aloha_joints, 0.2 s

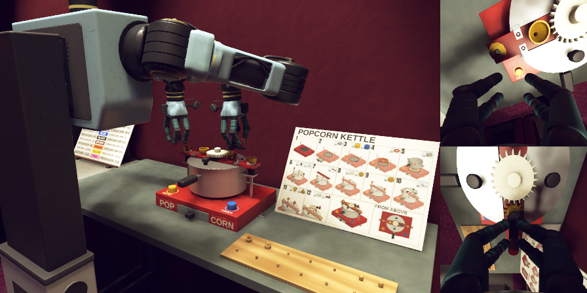R joints 72 36 -77 101 73 -100 63, 464 -141 1057, 0 -10 -99, 100 -1 0, 6, tips 19 -12 130, 19 11 130, -19 14 131, -19 -14 132. L joints 88 32 -98 110 -95 82 -35, 406 66 1051, 0 0 -100, -41 -91 0, 33, tips 18 25 131, 19 -25 131, -19 -25 131, -19 25 131. Torso joints 840. Base. Camera -400 -687 1301, 79 56 -25, 57 -82 -1
[1.541, 0.556, -1.712, 1.927, -1.652, 1.432, -0.612, 0.30, 0.018, 0.025, 0.131, 0.019, -0.025, 0.131, -0.019, -0.025, 0.131, -0.019, 0.025, 0.131, 1.251, 0.627, -1.343, 1.763, 1.276, -1.747, 1.099, 0.06, 0.019, -0.012, 0.130, 0.019, 0.011, 0.130, -0.019, 0.014, 0.131, -0.019, -0.014, 0.132, 0.840, 0.000, 0.000, 0.000]

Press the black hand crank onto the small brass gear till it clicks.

[1.541, 0.556, -1.711, 1.925, -1.651, 1.432, -0.614, 0.30, 0.018, 0.024, 0.131, 0.019, -0.025, 0.131, -0.019, -0.025, 0.131, -0.019, 0.025, 0.131, 1.241, 0.626, -1.349, 1.756, 1.267, -1.733, 1.094, 0.00, 0.019, 0.004, 0.123, 0.019, -0.012, 0.118, -0.019, -0.012, 0.118, -0.019, 0.012, 0.118, 0.840, 0.000, 0.000, 0.000]
